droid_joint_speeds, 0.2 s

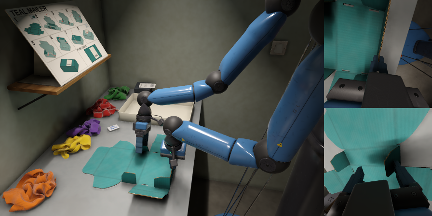R joints -8 25 55 22 -78 5, 573 -67 879, 1 37 -93, -3 -93 -37, 80. L joints -24 2 90 11 -87 -68, 416 21 883, 0 -21 -98, -100 2 -1, 3. Torso joints 824. Base. Camera 338 737 1548, 15 -86 -48, -98 -18 1

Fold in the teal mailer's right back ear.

[-0.17, 0.16, -0.50, 0.03, 0.37, 0.03, 0.15, 0.00, 0.00, -0.01, 0.00, 0.01, 0.00, 1.00, 0.000, 0.000, 0.000, 0.00]
